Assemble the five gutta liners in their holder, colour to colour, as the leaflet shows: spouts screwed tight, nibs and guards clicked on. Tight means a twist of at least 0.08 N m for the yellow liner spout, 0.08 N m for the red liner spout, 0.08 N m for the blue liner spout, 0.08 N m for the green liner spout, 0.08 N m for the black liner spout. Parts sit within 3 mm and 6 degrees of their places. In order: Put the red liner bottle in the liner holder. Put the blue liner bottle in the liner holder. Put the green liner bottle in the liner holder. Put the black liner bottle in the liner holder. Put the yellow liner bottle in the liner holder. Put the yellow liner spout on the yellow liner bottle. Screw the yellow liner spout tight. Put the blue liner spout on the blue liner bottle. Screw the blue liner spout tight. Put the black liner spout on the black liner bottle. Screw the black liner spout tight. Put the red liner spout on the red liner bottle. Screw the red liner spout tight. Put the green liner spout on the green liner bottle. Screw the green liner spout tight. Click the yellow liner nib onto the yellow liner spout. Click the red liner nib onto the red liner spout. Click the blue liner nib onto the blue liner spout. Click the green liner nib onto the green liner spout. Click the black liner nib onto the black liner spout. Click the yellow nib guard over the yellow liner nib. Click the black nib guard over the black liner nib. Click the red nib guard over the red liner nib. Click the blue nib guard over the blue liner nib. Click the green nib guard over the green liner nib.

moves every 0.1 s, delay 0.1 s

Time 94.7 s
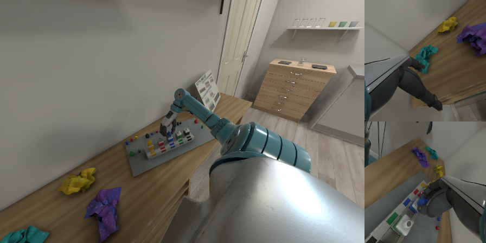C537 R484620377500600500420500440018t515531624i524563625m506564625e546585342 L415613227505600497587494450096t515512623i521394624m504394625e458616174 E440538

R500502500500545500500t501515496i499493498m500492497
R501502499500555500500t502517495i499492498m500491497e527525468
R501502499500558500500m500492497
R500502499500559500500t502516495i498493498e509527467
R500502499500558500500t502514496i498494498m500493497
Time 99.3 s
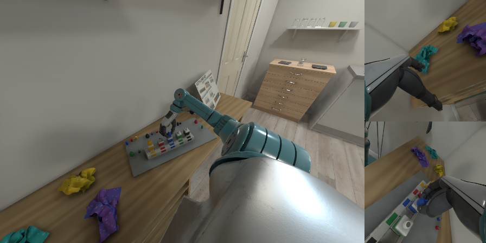C537 R483620376501600500415501448018t515532624i524564625m506565625e551582343 L415614227505600497587494450096t515512623i521394624m504394625e458616174 E440538

R500500499500554501500
R500501499500554501500e518520474
R500501499500554500500
R499501500500554500500e494524480
R499501500500554500500
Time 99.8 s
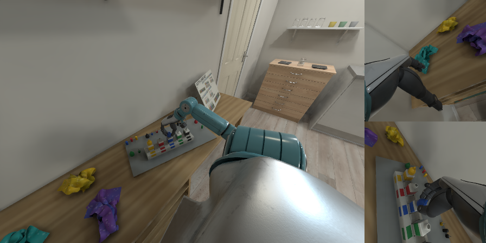C537 R484620376501600500408501540018t514531624i524564625m507564625e564591331 L415614227505600497587494450096t515512623i521394624m504394625e458616174 E440538

R499501499500554500500
R499501499500554500500
R499501499500554499500
R499500500500554499500e444518493
R499500500499552499500
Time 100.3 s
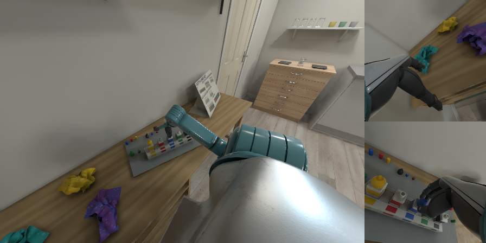C537 R483620376500600500480500598018t515531624i524564625m507564625e549602325 L415613227505600497587494450096t515512623i521394624m504394625e458616174 E440538

R498500499499540500500e448510490
R498500499500527499500e446513475
R499500498500514498500e459511475
R498501497499504498500
R499501499499500499500t503515495m499490496
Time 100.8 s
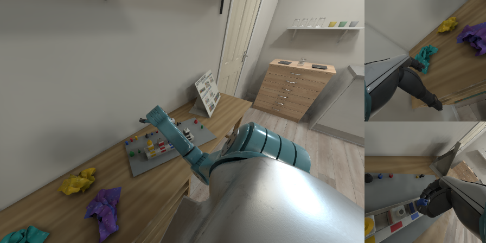C537 R483620376499600500541500591018t514531624i524564625m507564625e524609316 L415614227505600497587494450096t515512623i521394624m504394625e458616174 E440538

hold
hold
R499500499500499500500t501508498i499497499m500495498e497501497
R500500500500498500500t499500500i500499500m501500500e496502495
R500500500500496500500t499499500i500501500m501501500e497502494
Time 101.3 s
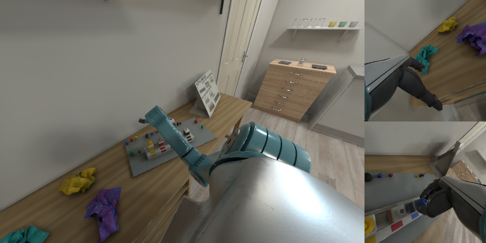C537 R483620376500600500541500591018t515531624i524564625m506564625e522609315 L415614227505600497587494450096t515512623i521394624m504394625e458616174 E440538

R500500500500490500500t499499500i500502500m500502500e503503495
R500501500500473500500t500499500i500503500m500502500
R500501500500455500500t500498500i500503500m500503500
R501500500500446500500t500497500i500503500m500504500e553497508
R501499500500443500500t500497500
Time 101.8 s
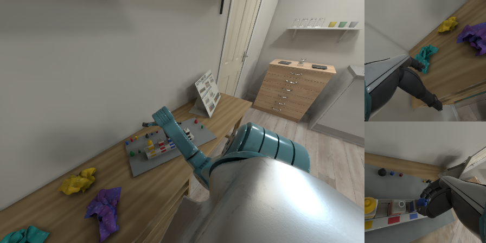C537 R483620376500600500505500600024t515528624i524567625m507567625e530611313 L415614227505600497587494450096t515512623i521394624m504394625e458616174 E440538

R501499500500443500500t500497500
R501499500499443501500
R501500500499443501500
R501500501500443501500
R501499502500443501500e508474530
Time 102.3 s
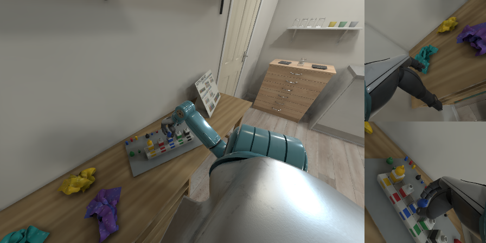C537 R483620376501600500418501557030t515525624i524569625m507570625e552603322 L415614227505600497587494450096t515512623i521394624m504394625e458616174 E440538

R500499502499443501500i500501500
R500499501499444500500
R500499501500444500500e477472533
R500499501500443500500
R500499501500447500500t501502500i500498500m500497500
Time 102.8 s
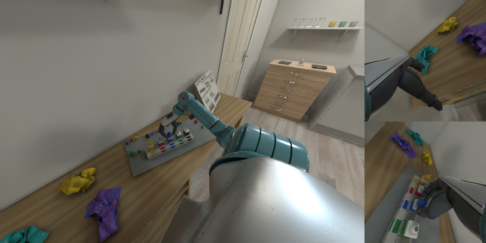C537 R483620376501600501408501460031t515525624i524570625m507570625e549589338 L415614227505600497587494450096t515512623i521394624m504394625e458616174 E440538

R500499502500467500500t501508500i500493500m500491500e479479517
Rt500511500i500489500m500488500
R501500500500499500500t500501500i500499500m500499499e504494503
R500501499500502500500t500506498i499500499m500499498e506496501
R500501500500504500500t501513495i499498498m499496496
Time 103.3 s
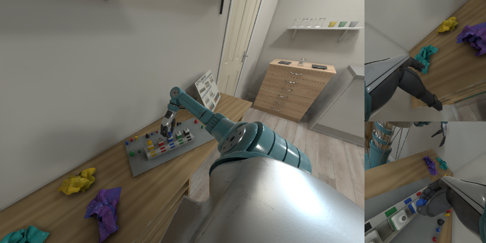C537 R483619377500600500439500421020t515529625i524564626m507564626e540580346 L415614227505600497587494450096t515512623i521394624m504394625e458616174 E440538

R500500500500509500500t502517494i499494498m499492497
R500500500500526500500t502515495i499493498
R500500499500543500500i499492498m500491497
R501500499500552500500t501513496
R501500499500554501500e535520473
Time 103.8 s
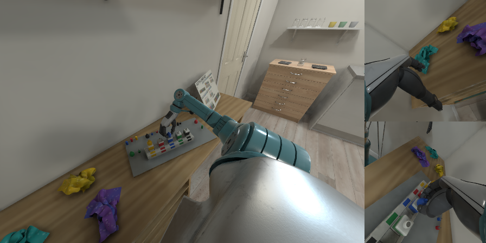C537 R483620376501600500415501447018t516532623i524565625m506565625e550583343 L415614227505600497587494450096t515512623i521394624m504394625e458616174 E440538

R500500500500554501500t501514496
R500500499500554500500e515523472
R500500499500553500500
R500500499500553500500
R499501499500554500500e482524482
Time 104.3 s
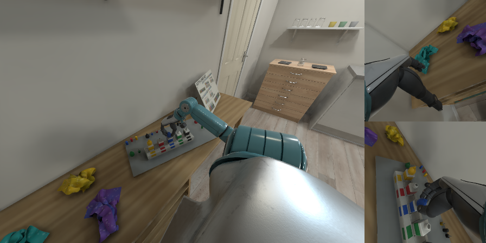C537 R484620376501600500408501539018t516531624i524564625m506564625e562593329 L415614227505600497587494450096t515512623i521394624m504394625e458616174 E440538

R499501499500554500500
R498500499500554500500
R498500500500554500500
R498500500500554499500e445516493
R499501499500552499500
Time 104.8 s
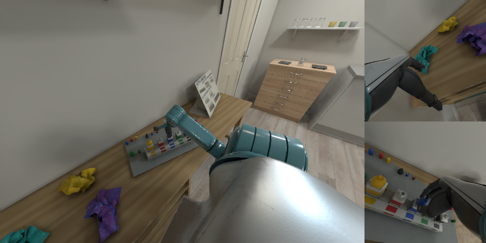C537 R483620376499600500480500598018t516531624i524564625m506564625e547604322 L415614227505600497587494450096t515512623i521394624m504394625e458616174 E440538

R498500499500540499500e452505494
R498500499499526499500e456506486
R499500499499513499500t500512496i499495499m500494498e468506485
Rt500514496i499494499m500493498
Rt500512496m500494498
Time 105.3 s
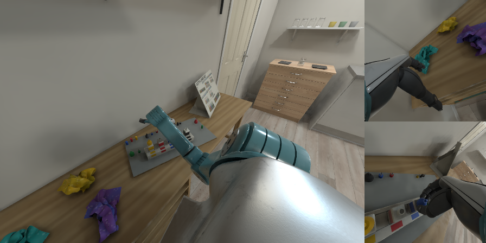C537 R483620376499600500541500591018t516531624i524564625m506564625e524609316 L415614227505600497587494450096t515512623i521394624m504394625e458616174 E440538

Rt500509498i499496499m500495499
Rm500495498
Rt500505499i499498499m500497499
R500500500500499500500t500501500i501500500m500500499
R500500500500497500500t500500499i500501500m500501500
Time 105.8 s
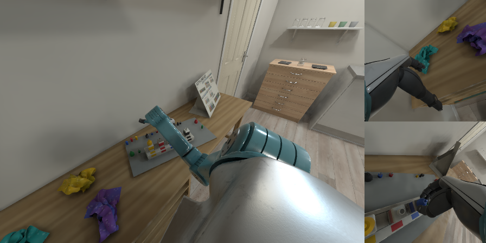C537 R483620376500600500541500591019t515531624i524565625m507564625e524609316 L415614227505600497587494450096t515512623i521394624m504394625e458616174 E440538

R500500500500494500500t500499499i500502500m500502500
R500500500500482500500t500498499i500502500m500502500
R501501500500464500500t500497500i500503500m500503500
R501500500500450500500i500503500m500503500
R501500500500444500500t500497501i500502500
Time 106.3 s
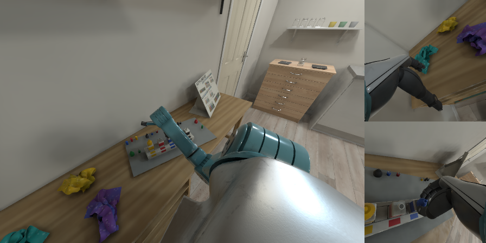C537 R483620376500600500514500599024t515528623i524567625m507567625e531609316 L415614227505600497587494450096t515512623i521394624m504394625e458616174 E440538

R501500500500443500500t500497501
R501500500499443500500
R501499500499443501500
R500499501499443501500
R500499501500444501500
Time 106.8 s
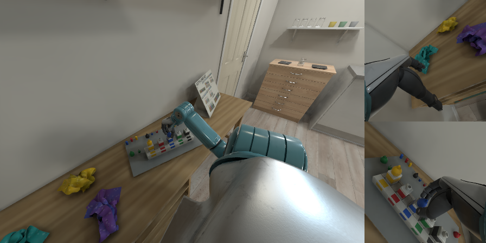C537 R484620376502600500424501565030t515524624i524569625m507570625e553603322 L415614227505600497587494450096t515512623i521394624m504394625e458616174 E440538

R500500501499444501500e501474529
R500500501499443501500
R500499502499443501500
R500499502500444500500e469474531
R500500501500444500500
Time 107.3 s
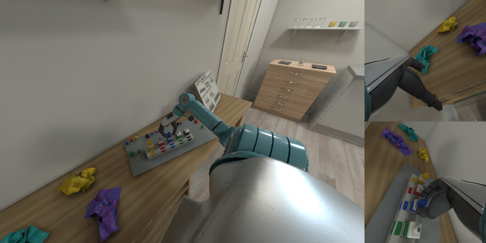C537 R483620376501600500405501469030t515524624i524569625m507570625e552589338 L415614227505600497587494450096t515512623i521394624m504394625e458616174 E440538

R500499500500456500500t500506500i500496500m500495500
R500499501500477500500t500511500i500490500m500489500
R500500500500494500500t501503499i499500500m500499499e498494504
R500500500500501500500t501508498i499497500m500497499
R500500500500503500500t502515495i499496498m499495497
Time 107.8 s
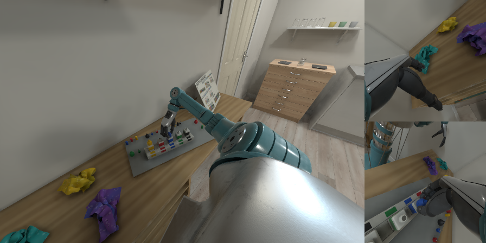C537 R483620377500600500439500421020t515529625i524564625m507564626e540580346 L415614227505600497587494450096t515512623i521394624m504394625e458616174 E440538

R500500500500505500500t501517495i499492498m499492497e508499499
R500500500500517500500m499492497
R500501500500535500500t500509498i499494499m500494498
R501501499500549500500
R501500499500553500500t501511497e539518474
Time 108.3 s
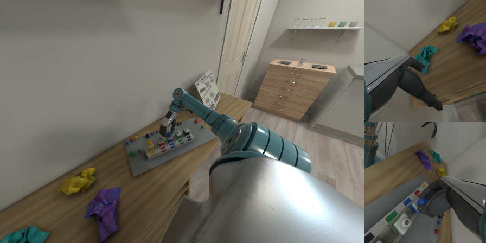C537 R483620376500600500420500439018t515532624i524565625m506565625e548581344 L415613227505600497587494450096t515512623i521394624m504394625e458616174 E440538

R500501499500554501500t502514496i499494498m500493498
R500501500500554501500t503516495m500492497e521522471
R500500499500554500500i499493498
R500501499500554500500t503516495e499523476
R499501499500554500500
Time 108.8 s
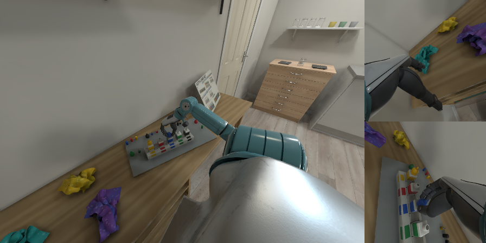C537 R484620376501600500405501531018t514531624i524564625m506564625e562591331 L415614227505600497587494450096t515512623i521394624m504394625e458616174 E440538

R499500499500554500500
R499500500500554500500
R499501500500554500500
R499501500500554499500e448519492
R499501499500554499500
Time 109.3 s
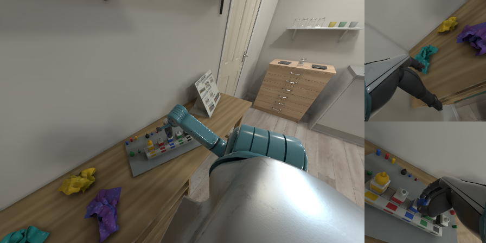C537 R483620376499600500471500596018t514531624i524564625m507564625e550603323 L415614227505600497587494450096t515512623i521394624m504394625e458616174 E440538

R498500499500546499500
R498500500500533499500e453507489
R499500499499519499500e460508483
R499500498499508499500
Rt502513496i499494498m499493498
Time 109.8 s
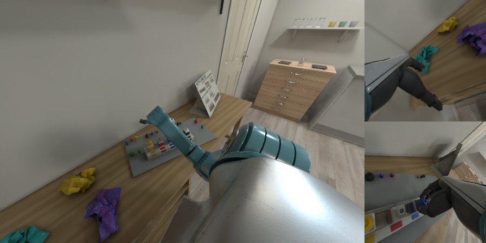C537 R483620376499600500539500592018t515531624i524564625m507564625e526608317 L415614227505600497587494450096t515512623i521394624m504394625e458616174 E440538

R500501500500500499500t502510497i499496498m500495498
hold
hold
R500500500500499500500t501506498i499497499m500497499
R500500500500498500500t500501500i500499500m500499500
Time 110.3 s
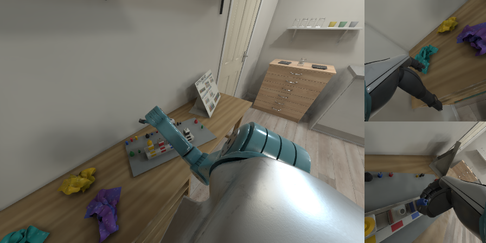C537 R483620376500600500541500591018t515531624i524564624m507565625e524608316 L415614227505600497587494450096t515512623i521394624m504394625e458616174 E440538

R500500500500496500500t500499500i500501500m500501500
R500500500500491500500t500499500i500502500m500502500
R500500500500473500500t500499500i500502500m500502500
R501500500500455500500t500498500i500503500m500503500
R502500500500446500500t500497500i500503500m499503500
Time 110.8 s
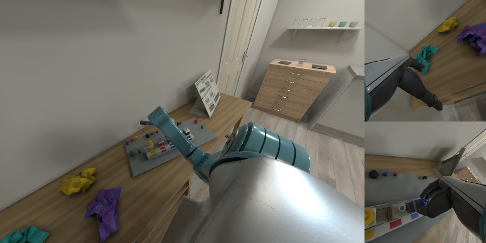C537 R483620376500600500523500597022t515529624i524566625m507567625e529609316 L415614227505600497587494450096t515512623i521394624m504394625e458616174 E440538

R501500500500443500500
R500500500499443500500t500497500i500501500m500501500
R500499500499443501500
R501499501499443501500t500498500
R501499501500443501500e519475524
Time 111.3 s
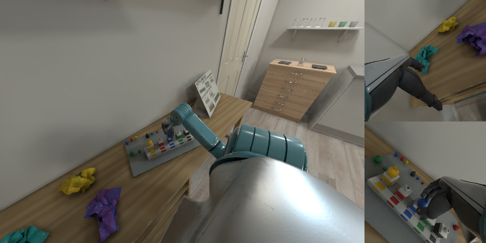C537 R483620376502600500431501572029t515525624i524569625m506570625e552603321 L415614227505600497587494450096t515512623i521394624m504394625e458616174 E440538

R501499501500444501500
R500499501499444501500e494474530
R500500502499443501500
R499500502499443501500
R500499502500444500500
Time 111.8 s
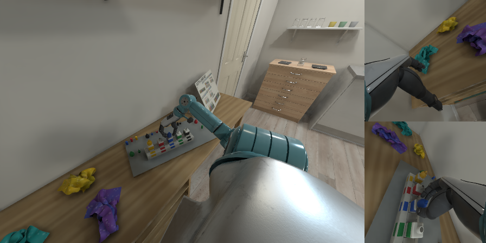C537 R483621376501600501402501479030t515524624i524569625m507569625e554590336 L415614227505600497587494450096t515512623i521394624m504394625e458616174 E440538

R500498501500448500500t501502500m500498500
R500499501500466500500t501508500i500494500m500492500
Rt500511500i500490500m500489500
R501500500500499500500t500509500i500490500m500495500e502497502
R500500499500502500500t500502499i500502500m500499499e507497501
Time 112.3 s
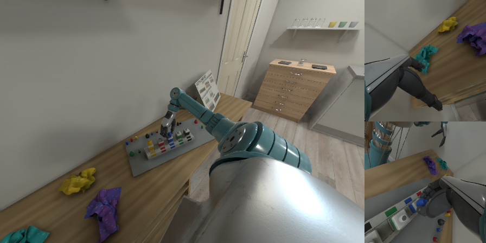C537 R483620377500600500439500421021t515529624i524565625m507564626e540580346 L415614227505600497587494450096t515512623i521394624m504394625e458616174 E440538

R500501500500504500500t501509497i499501499m499497498
R500501500500509500500t502513495i499499498m499495497
R501500500500526500500t501512497i499496499
R501501499500543500500t501512497i499494499m500492497
R501500499500552500500i499493499m500491497
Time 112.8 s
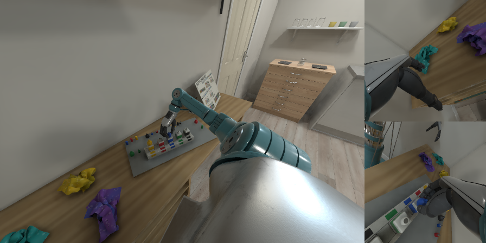C537 R484620376500600500426500433019t515531624i524565625m506565625e546581345 L415614227505600497587494450096t515512623i521394624m504394625e458616174 E440538

R500500499500554500500t502514496e535518473
R500501499500554501500t502516495i499493498m500490497
R500501500500554501500t502517495e516522472
R500501499500554500500t502518495i499493498
R499501499500554500500e494524479
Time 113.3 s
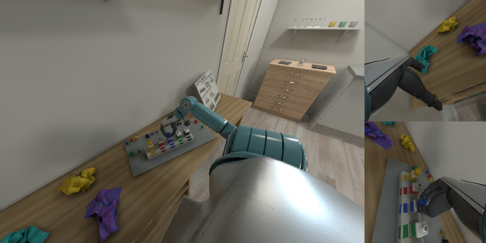C537 R484620376501600500402500521018t515531624i524564625m506564625e562590332 L415614228505600497587494450096t515512623i521394624m504394625e458616174 E440538

R499501499500554500500
R499501500500554500500
R499501500500554499500
R499501499500554499500
R499501499500554499500e444518490
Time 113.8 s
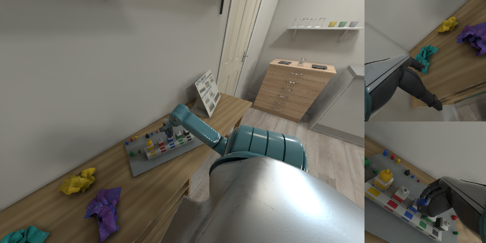C537 R484620376500600500462500592018t514531624i524564625m507564626e553601324 L415614227505600497587494450096t515512623i521394624m504394625e458616174 E440538

R498501499500552499500t504517494m499489496
R498500499500540499500e451507493
R498500500500526499500e456508485
R499500499499513499500e469507484
hold
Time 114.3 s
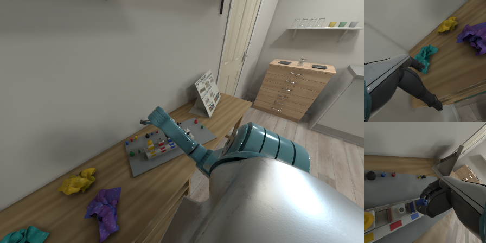C537 R483620376499600500537500593018t516531624i524564625m506563625e528608318 L415614227505600496587494450096t515512623i521394624m504394625e458616174 E440538

Rt502515495i498494498m500492496
Rt501512496i499495498m500493497
Rt501512497i499495499
Rt501506499i500497500m500496499
R500500500500499500500t500501500i500500501m500499500
